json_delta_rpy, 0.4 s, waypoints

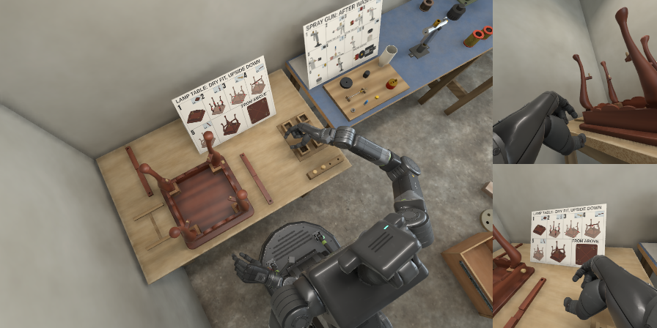R 532 -123 135, 10 70 -71, 99 -3 11, 20, tips 15 22 124, 15 71 125, 6 43 74, -10 40 66, -21 39 60. L 242 293 66, 82 33 -46, -22 -57 -79, 20, tips 15 -22 124, 15 -70 125, 6 -44 74, -10 -40 66, -22 -39 59. Base. Camera 239 257 1181, 27 -16 -95, -50 -87 0

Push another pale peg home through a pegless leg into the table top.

{"right": {"position": {"x": 0.1, "y": -0.1, "z": 0.0}, "thumb": {"thumb_x": -0.1, "thumb_y": 0.2, "thumb_z": 0.0}, "index": {"index_x": -0.8, "index_y": -0.8, "index_z": 0.0}, "middle": {"middle_x": 0.2, "middle_y": -0.1, "middle_z": -0.4}, "ring": {"ring_x": -0.1, "ring_y": -0.1, "ring_z": 0.0}, "little": {"little_x": 0.3, "little_y": 0.1, "little_z": 0.0}}, "left": {"position": {"x": 47.1, "y": -79.1, "z": -4.2}, "rotation": {"roll": 11.1, "pitch": 12.8, "yaw": -18.2}, "grip": 0.19, "thumb": {"thumb_x": 0.0, "thumb_y": -1.7, "thumb_z": 0.1}, "index": {"index_x": 0.0, "index_y": -1.0, "index_z": 0.0}, "middle": {"middle_x": 0.0, "middle_y": -0.2, "middle_z": 0.7}, "ring": {"ring_x": 0.3, "ring_y": -1.0, "ring_z": 0.5}, "little": {"little_x": 1.0, "little_y": 0.0, "little_z": 1.1}}, "base": {"forward": -0.1, "left": 0.3, "turn_left": 0.0}}
